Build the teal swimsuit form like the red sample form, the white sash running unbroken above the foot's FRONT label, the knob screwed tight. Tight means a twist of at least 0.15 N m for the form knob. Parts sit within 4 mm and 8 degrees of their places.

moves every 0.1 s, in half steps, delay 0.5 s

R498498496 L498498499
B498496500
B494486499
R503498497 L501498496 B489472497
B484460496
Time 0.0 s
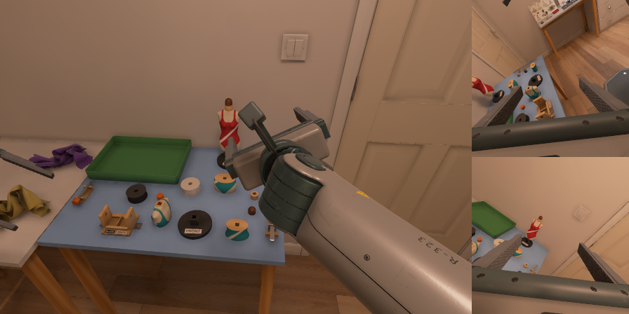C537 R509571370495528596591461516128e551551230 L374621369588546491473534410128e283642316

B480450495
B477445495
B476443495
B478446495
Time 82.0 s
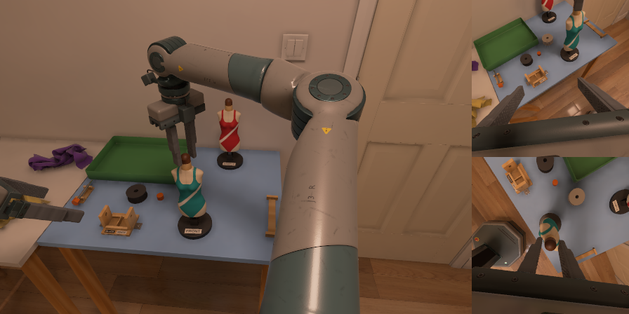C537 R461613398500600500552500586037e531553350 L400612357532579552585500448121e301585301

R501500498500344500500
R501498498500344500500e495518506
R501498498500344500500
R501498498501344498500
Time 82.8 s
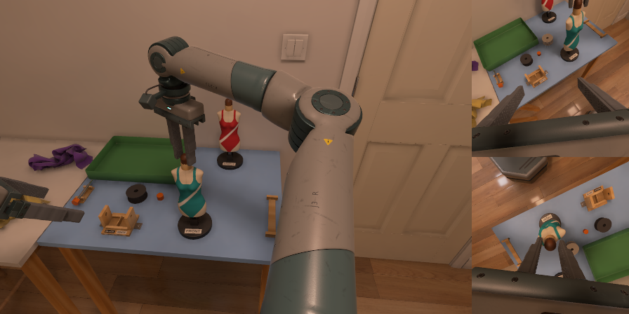C537 R461613398500600500410500544037e531559351 L400612357532579552585500448121e301585301

hold
hold
R500500497500498500500
R501500498500540500500e496492499
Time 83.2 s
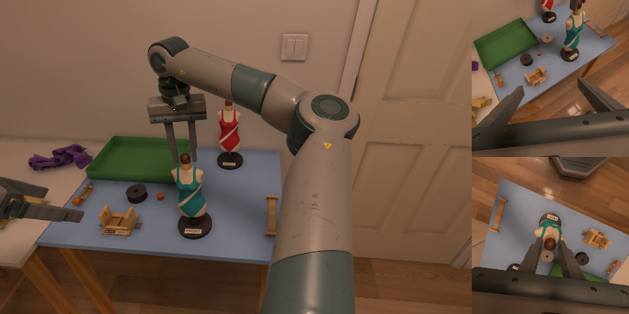C537 R461613398500600500404500474037e531561352 L400612357532579552585500448121e301585301

R501500498500582500500
R503500497500616500500
R503500497500634500500
R503500497500640500500
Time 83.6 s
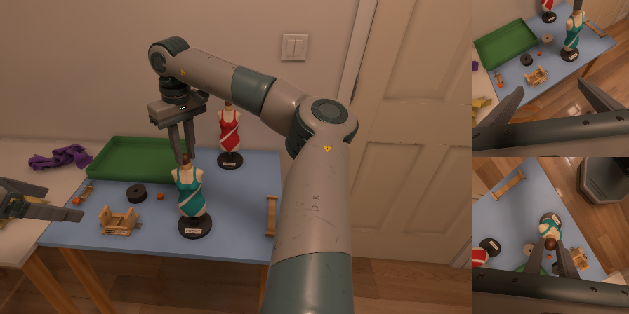C537 R461613398500600500427500432026e531563352 L400612357532579552585500448121e301585301

R501500498500644500500
R501500498500644500500e494484498
R501500498500644500500
R501500498500644500500
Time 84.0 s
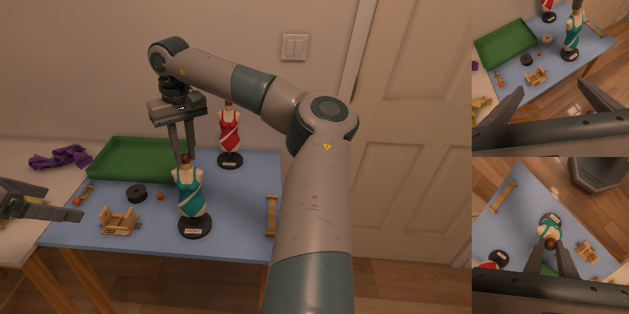C537 R461613398500600500409500458026e531562352 L400612357532579552585500448121e301585301

R501500498500644500500
R501500498500644500500
R500500497500644500500e497482495
R501500496502644501500
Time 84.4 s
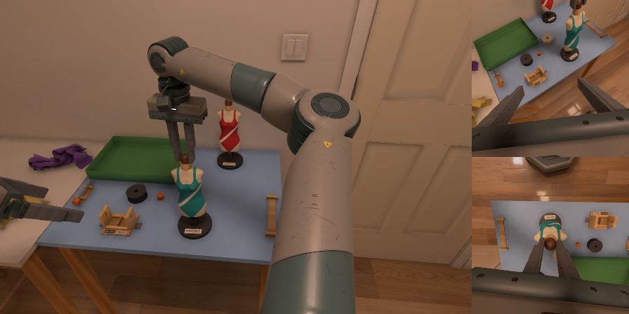C537 R461613398500600500405500531026e531560351 L400612357532579552585500448121e301585301

R501500496502644501500
R501500498502644501500
R501500498500640500500
R501500498500622500500
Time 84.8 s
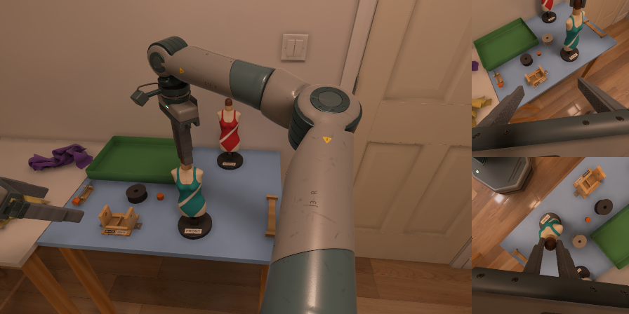C537 R461613398500600500461500592026e531556351 L400612357532579552585500448121e301585301

R501500498500598500500e495488496
R501500498502580501500
R501500498502570501500
R501500498500568500500
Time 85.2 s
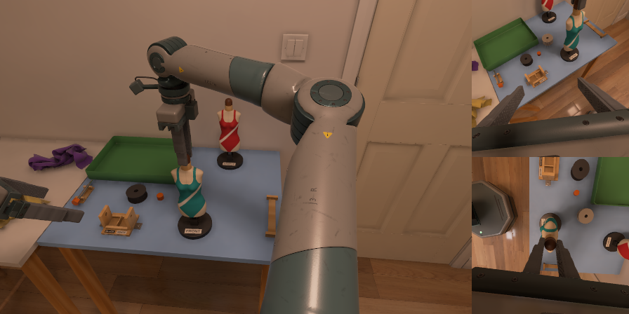C537 R461613398500600500526500596026e531554350 L400612357532579553585500448121e301585301

R501500498500566500500
R501500498500566500500
R500500497500566500500
R500500497500566500500e493488496
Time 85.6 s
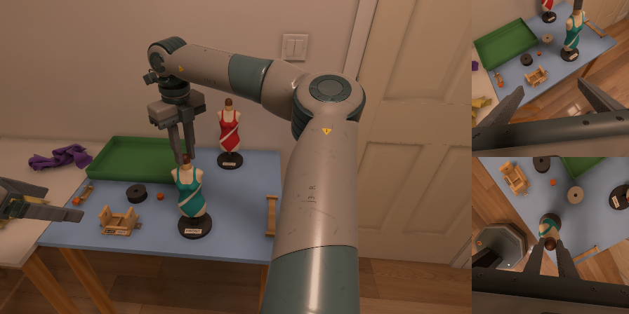C537 R461613398500600500578500562026e531551349 L400612357532579552585500448121e301585301

R500500497500566500500
R501500498500566500500
R501500498500566500500
R501500498500566500500
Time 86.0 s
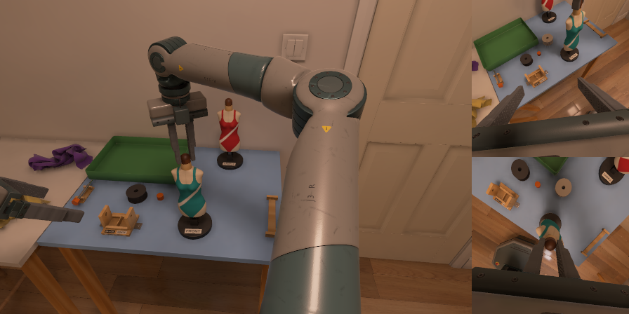C537 R461613398500600500595500531026e530550348 L400612357532579552585500448121e301585301

R501498498500564500500
R501498498500552500500
R501498498502540501500
R501498498502530501500
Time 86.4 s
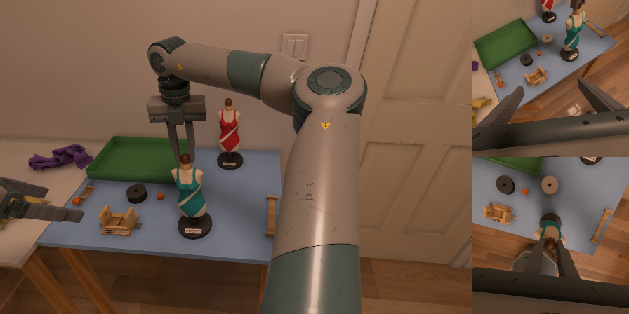C537 R461613398500600500600500497026e530548348 L400612357532579552585500448121e301585301

R500498497502526501500
R500498497500524500500
R500498497500524500500
R500498497500524500500
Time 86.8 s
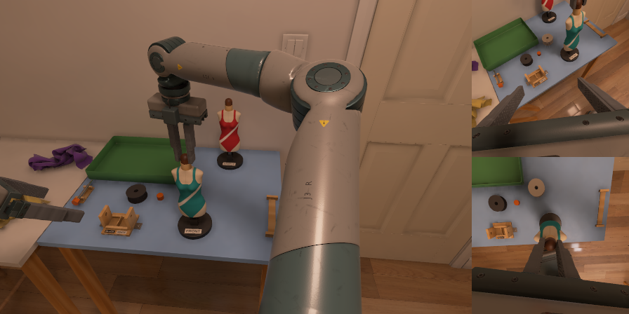C537 R461613398500600500594500466026e530546347 L400612357532579552585500448121e301585301

R501498498500524500500
R501498498500522500500
R501498498500522500500
R501498498500522500500
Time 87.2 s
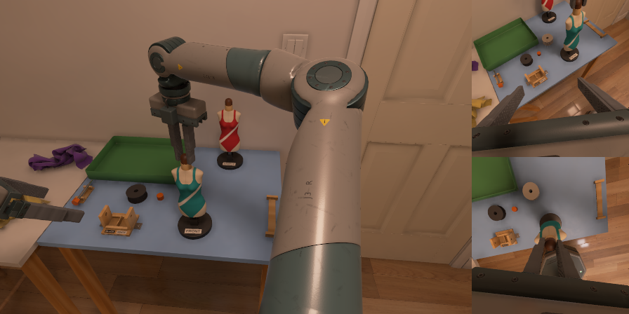C537 R461613398500600500589500455026e530546347 L400612357532579552585500448121e301585301

R501498498500524500500
R501498498500496500500
hold
hold
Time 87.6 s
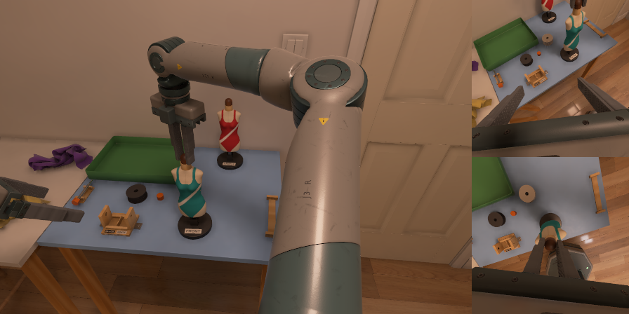C537 R461613398500600500583500445026e529545347 L400612357532579552585500448121e301585301

hold
hold
R501498496500518500500
R501498496502532501500
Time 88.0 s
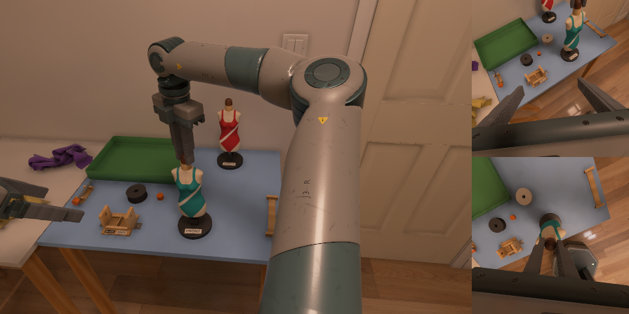C537 R461613398500600500579500439026e529545347 L400612357532579552585500448121e301585301

R501498496500532500500
R501498496500522500500
hold
hold
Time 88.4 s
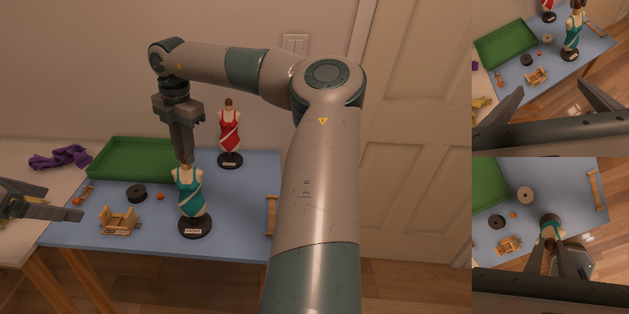C537 R461613398500600500581500441026e529545347 L400612357532579552585500448121e301585301

R501498498
hold
R501498498500500500500
R501498498500490500500
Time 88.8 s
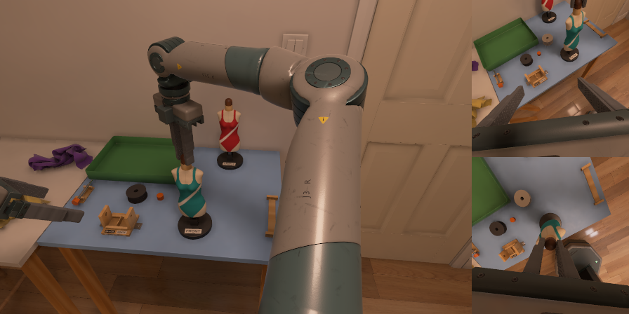C537 R461613398500600500573500431026e529545346 L400612357532579552585500448121e301585301

R501498498500482500500
R501498498500482500500
R503498497502488501517
hold
hold
